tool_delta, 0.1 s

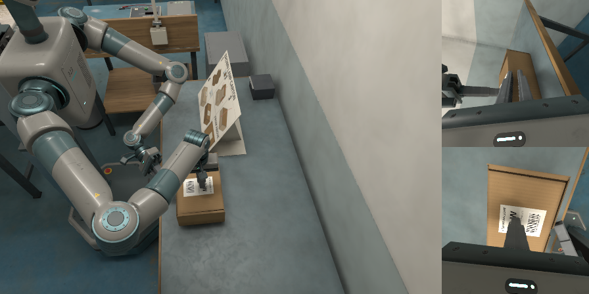R -66 949 544, 2 100 0, -99 2 -10, 0. L -188 971 533, 63 26 -73, -42 91 -4, 13. Base. Camera 1050, 0 80 61, 100 -1 0

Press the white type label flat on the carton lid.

R500529506497500500501 L497498502500499500501 B500500500
